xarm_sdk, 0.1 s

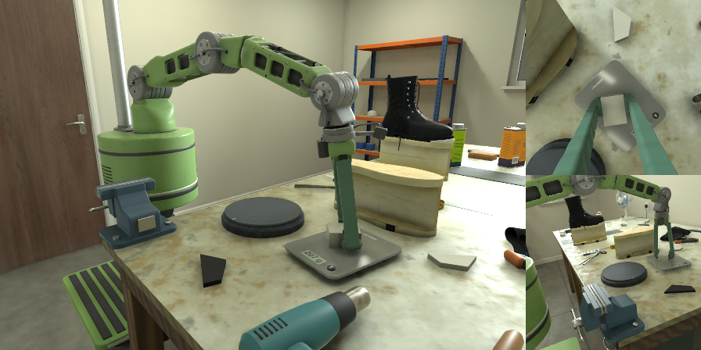R 157 -817 44, 9 -11 -99, -71 -71 2, 55. Camera -444 -1216 374, 63 73 -26, 75 -66 -1
arm.set_servo_cartesian([157.1, -817.2, 43.9, 178.9, -8.0, -45.0])
arm.set_gripper_position(335)

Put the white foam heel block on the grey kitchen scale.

arm.set_servo_cartesian([157.2, -817.3, 42.7, 178.9, -8.0, -45.0])
arm.set_gripper_position(577)
